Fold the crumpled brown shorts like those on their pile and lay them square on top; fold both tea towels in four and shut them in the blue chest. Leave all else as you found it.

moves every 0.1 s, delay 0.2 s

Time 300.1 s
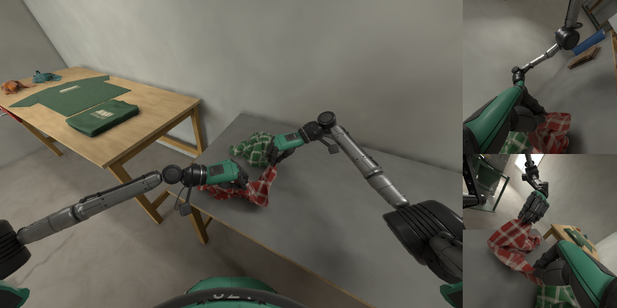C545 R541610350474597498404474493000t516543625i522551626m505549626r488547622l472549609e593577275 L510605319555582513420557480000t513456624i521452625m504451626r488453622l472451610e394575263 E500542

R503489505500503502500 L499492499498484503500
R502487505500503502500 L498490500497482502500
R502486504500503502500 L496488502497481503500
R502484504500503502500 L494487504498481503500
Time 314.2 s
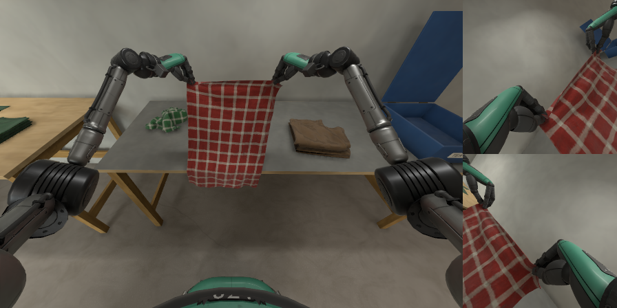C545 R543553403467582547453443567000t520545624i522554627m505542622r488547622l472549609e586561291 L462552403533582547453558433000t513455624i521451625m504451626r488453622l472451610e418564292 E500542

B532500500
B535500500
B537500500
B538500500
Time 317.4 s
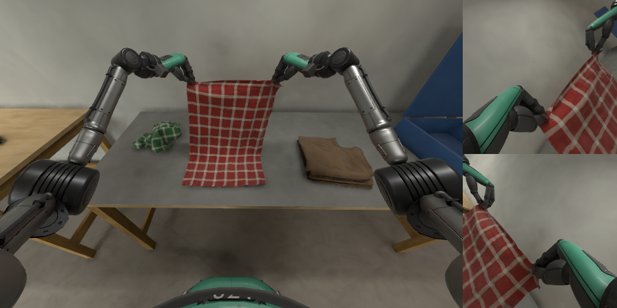C545 R543553403467582547453442567000t520545624i522554627m505542622r488547622l472549609e586562289 L463553402533582547453558433000t513455624i521452625m504451626r488453622l472451610e418564291 E500542

hold
hold
hold
hold
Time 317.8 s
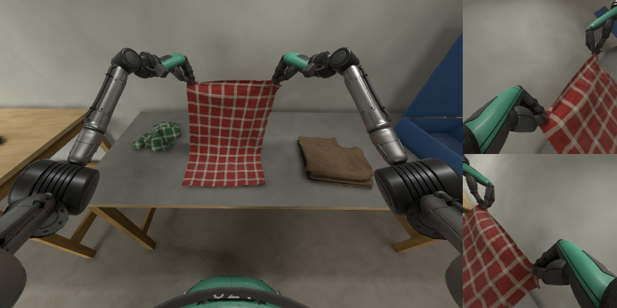C545 R543553403467582547453442567000t520545624i522554627m505542622r488547622l472549609e586562289 L463553402533582547453558433000t513455624i521452625m504451626r488453622l472451610e418564291 E500542

hold
hold
hold
hold
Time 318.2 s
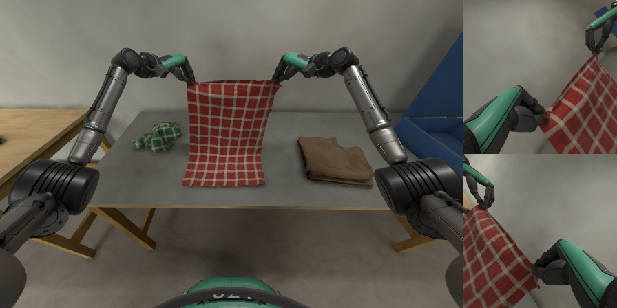C545 R543553403467582547453442567000t520545624i522554627m505542622r488547622l472549609e586562289 L463553402533582547453558433000t513455624i521452625m504451626r488453622l472451610e418564291 E500542

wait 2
R498502502501501500500 L496502502501499500500
R495506506501502501500 L492506505502498499500
R491512510502503502500 L487512509502497499500
R488514512503503502500 L485515513503496498500
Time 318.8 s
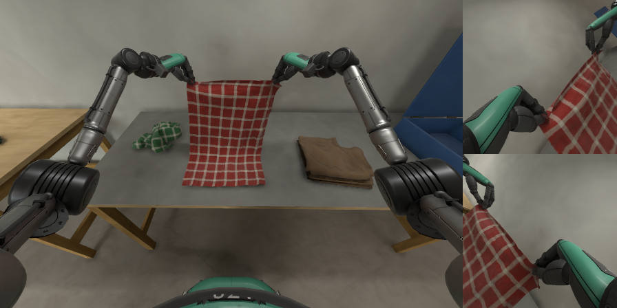C545 R542554403467581548454442567000t520545624i522554627m505542622r488547622l472549609e585562290 L462554403533581548454558433000t513455624i521451625m504451626r488453622l472451610e418564290 E500542

R488517514504504502500 L484517514504496498500
R489518514504504502500 L485518514504496498500
R490519514504505502500 L486519514504495499500
R490518514504505502500 L487519514504495498500
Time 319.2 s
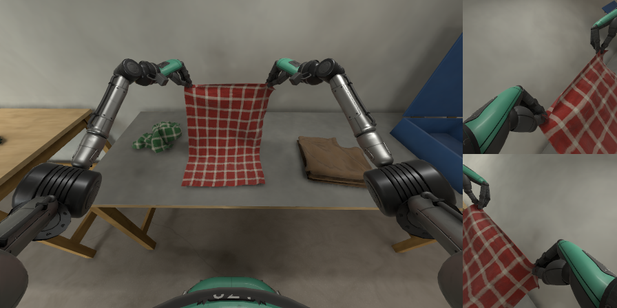C545 R537560409467579552458438567000t520545624i522554627m505542622r488547622l472549609e580565290 L457560408533578553459562434000t513455624i521451625m504451626r488453622l472451610e419566290 E500542

R491520514504505502500 L487519514504495498500
R492521515504504502500 L488520514504495498500
R492522515504504502500 L489521515504495499500
R493520514504504502500 L491521514504496499500
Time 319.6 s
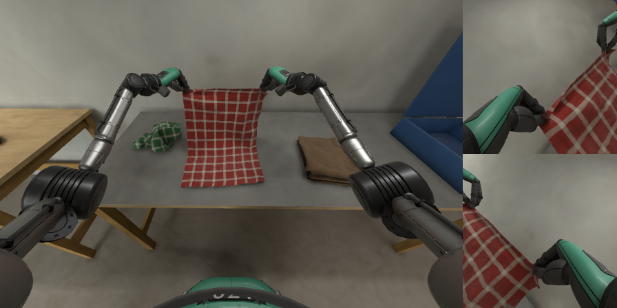C545 R533567415468575558464434566000t520545624i522554627m505542622r488547622l472549609e574567292 L452567414532575558464566434000t513455624i522451625m504451626r488453622l472451610e422567290 E500542

R495517511503504502500 L492517512503496499500
R497513508503503501500 L494512508503497499500
R499507504 L496506504
hold
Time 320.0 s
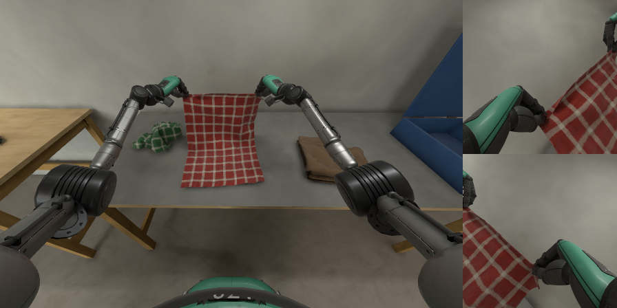C545 R530575420469571563469430564000t520545624i522554627m505542622r488547622l472549609e568567293 L449575420530571563469570435000t513455624i522451625m504451626r488453622l472451610e426567292 E500542

L498499500500499500500
hold
hold
hold
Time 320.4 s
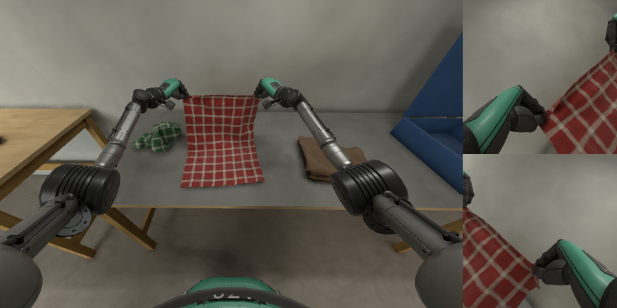C545 R529576421470571564469429564000t520545624i522554627m505542622r488547622l472549609e568567293 L449576421530571564470571436000t513455624i522451625m504451626r488453622l472451610e427567292 E500542

hold
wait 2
R501501495499500500500 L498500494499500500500
R501503489498499500500 L497502487498500501500
R500506481497497499500 L497506478498500502500
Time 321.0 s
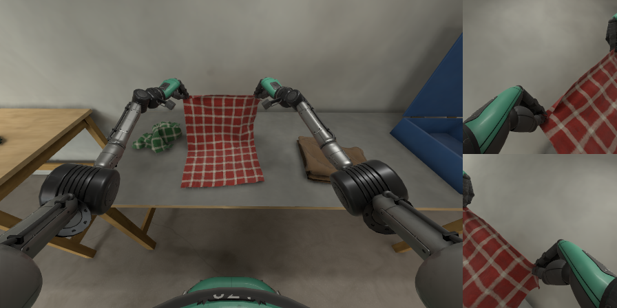C545 R529576420470571564469429564000t520545624i522554627m505542622r488547622l472549609e568568293 L449576420530571564470570436000t513455624i522451625m504451626r488453622l472451610e426568291 E500542

R500508476497496498500 L497509472497501502500
R500511474496495498500 L497511469496501502500
R500513475496495498500 L497512469496501502500
R500515476496495498500 L498515470496501502500
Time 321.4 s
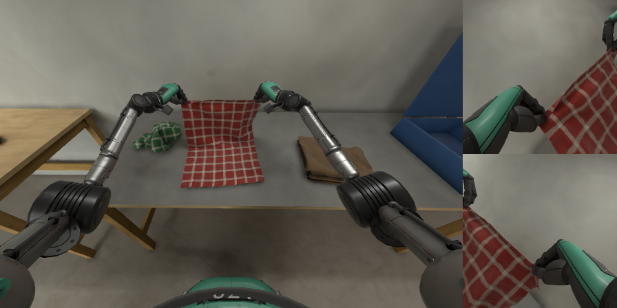C545 R529580412469574559465433565000t520545624i522554627m505542622r488547622l472549609e574574288 L448580410529574560468567433000t513455624i522451625m504451626r488453622l472451610e419576284 E500542

R501517476497495498500 L498517471496501501500
R501518477497495498500 L498518473497501501500
R501520478497496499500 L498520474497501502500
R501521478497496499500 L498521474498502502500
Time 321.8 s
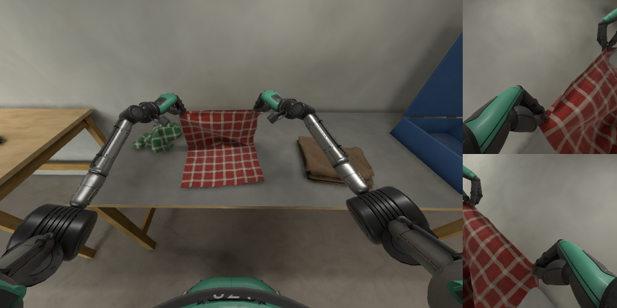C545 R528587402467578554459437566000t520545624i522554627m505542622r488547622l472549609e579579282 L448587398528578556466563430000t513455624i522451625m504451626r488453622l472451610e413582274 E500542

R501523479498496499500 L498522475498502501500
R502522479498496498500 L499522475497502501500
R501522478498496498500 L499522475
R502522477498496499500 L499522475498501501500
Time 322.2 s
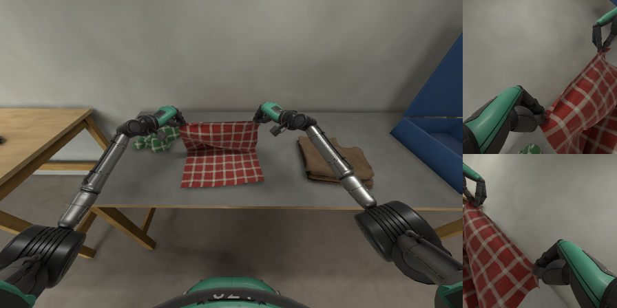C545 R528596394466580549454440566000t519545624i522554627m505542622r488547622l472549609e582583276 L448596388528580553463560429000t513455624i522451625m504451626r488453622l472451610e409587265 E500542

R502523476498497499500 L499522475498501501500
R503522477499497499500 L499522475498502501500
R502522476499497499500 L500522475499502501500
R502522476499497499500 L500522475499502501500
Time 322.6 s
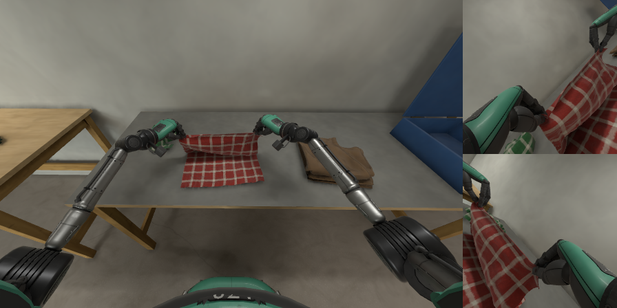C545 R528605385465582546450442565000t519545624i522555627m505542622r488547622l472549609e586587269 L448605379528582551461558428000t513455624i522451625m504451626r488453622l472451610e406590256 E500542

R502522476498498499500 L499522475499502501500
R502522476498498500500 L499522475
R502522476 L500522475499501501500
R502522475500499499500 L500523475
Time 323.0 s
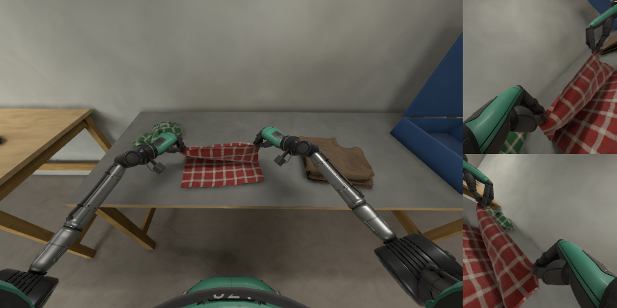C545 R529614375465583544448444564000t519545624i522555627m505542622r488547622l472549609e589590261 L448614369529582549459557429000t513455624i522451625m504451626r488453622l472451610e404592247 E500542

R502522475 L500522475499500501500
R502522475499499499500 L499522475499500501500
R501521476 L499521476
R501518480 L499518480
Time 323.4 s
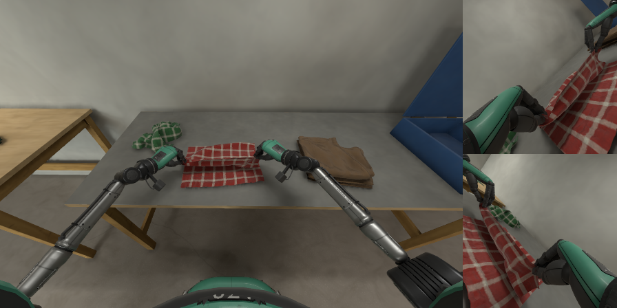C545 R529623365465583543447445564000t519545624i522555627m505542622r488547622l472549609e592592253 L448623359528583548458555428000t513455624i522451625m503451626r488453622l472451610e402592238 E500542

R501513485 L499513485499500500500
R502507492 L499507492
hold
hold
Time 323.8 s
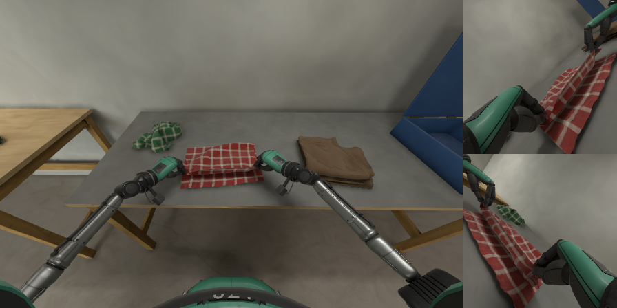C545 R529629359465584542447445564000t519545624i522555627m505542622r488547622l472549609e594593248 L448629353528584547458555428000t513455624i522451625m503451626r488453622l472451610e401592233 E500542

hold
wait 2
R501500499
R501502498 L499501497
R501504496 L499504493501499500500
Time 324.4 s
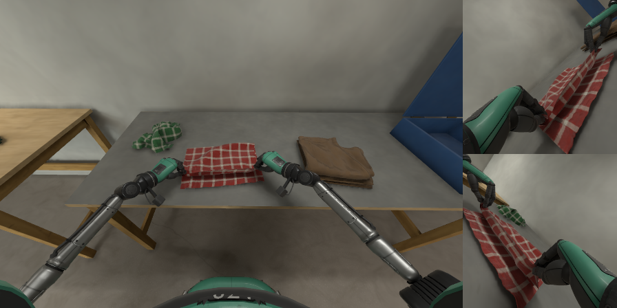C545 R529629359465584542446445564000t519545624i522555627m505542622r488547622l472549609e594593248 L449629353528584547458555428000t513455624i522451625m503451626r488453622l472451610e401592233 E500542

R502507494501499501500 L499507489502499500500
R502509492502498501500 L499510486502499500500
R503511490502499501500e504499493 L499511485502499499500
R503512490501499501500 L499512485
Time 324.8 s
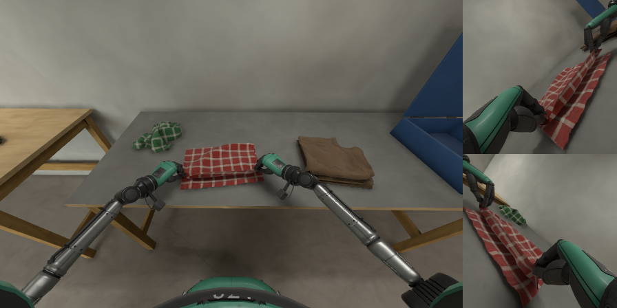C545 R529631357464583543446444563000t519545624i522555627m505542622r488547622l472549609e594593246 L449631349528583549459556428000t513455624i522451625m503451626r488453622l472451610e400592229 E500542

R503510491 L499510488501499500500
R503508493 L499507492
L499504495
R502501499
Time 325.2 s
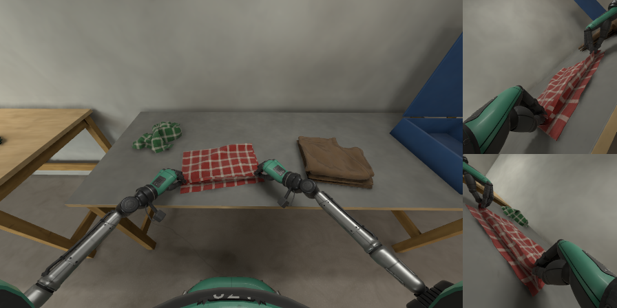C545 R530636353462582543446443562000t519545624i522555627m505542622r488547622l472549609e594594243 L449636344528582550460558429000t513455624i522451625m504451626r488453622l472451610e400591226 E500542

hold
hold
Rt501532482i497475489m500498498r500502500l500501500 Lt506468482i497517491m501511493r500498500l500498500
Rt498514492i498489495m499508501r499508500l499508501 L498500500t504487493i499501499m501499497r499492500l499493501
Rt496490499i500506498m499519503r500515500l499515501 Lt502510500i499489500m499489499r500485501l499482501
